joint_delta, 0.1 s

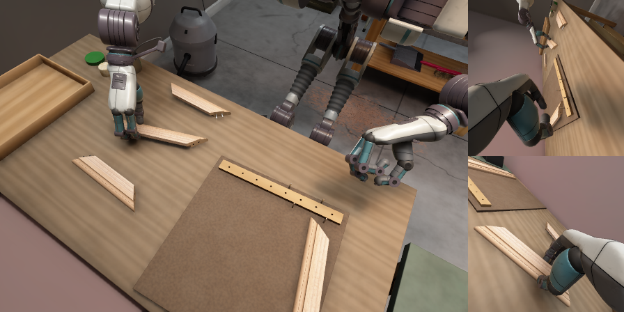R joints 135 66 -102 103 85 -48 12, 798 -329 29, 4 1 -100, 89 46 4, 33, tips 24 34 152, 30 88 155, 6 86 154. L joints 149 80 -111 132 62 -35 -15, 686 275 119, 69 15 -70, -33 94 -12, 3, tips 24 -41 134, 27 -76 136, 9 -54 92. Torso joints 295. Base. Camera 1097 162 640, -49 -27 -83, -53 85 3

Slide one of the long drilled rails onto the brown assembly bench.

R491503499496510509475485t497501500i500494499m500499500 L500497500499499499502499t500500500i500500500m500499500 B500500500
